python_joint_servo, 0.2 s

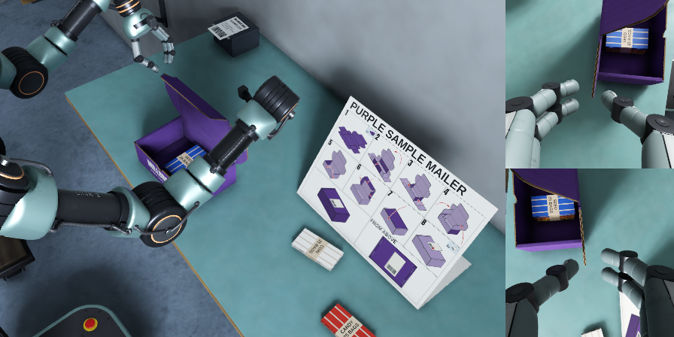R joints 40 6 77 35 -109 12, 621 -172 229, 10 47 -88, 99 -4 9, 24, tips 0 -21 145, 12 20 147, -12 20 147. L joints 38 8 81 38 -109 14, 616 182 231, 13 -48 -87, -99 -8 -10, 23, tips 0 21 145, 12 -20 146, -12 -20 147. Torso joints 851. Base. Camera 63 -839 1150, 42 49 -77, 76 -65 0
right.servo_j([0.702, 0.105, 1.352, 0.612, -1.902, 0.205])
right.gripper.move(0.024)
right.move_thumb(0.000, -0.021, 0.145)
right.move_index(0.012, 0.020, 0.147)
right.move_middle(-0.012, 0.020, 0.147)
left.servo_j([0.670, 0.141, 1.405, 0.657, -1.895, 0.246])
left.gripper.move(0.023)
left.move_thumb(0.000, 0.021, 0.145)
left.move_index(0.012, -0.020, 0.146)
left.move_middle(-0.012, -0.020, 0.147)
torso.move(0.851)
base.move(0.000, 0.000, 0.000)

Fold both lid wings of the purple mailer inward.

right.servo_j([0.704, 0.102, 1.353, 0.606, -1.898, 0.205])
right.move_index(0.012, 0.020, 0.146)
left.servo_j([0.667, 0.135, 1.414, 0.640, -1.899, 0.256])
left.gripper.move(0.024)
left.move_middle(-0.012, -0.020, 0.146)
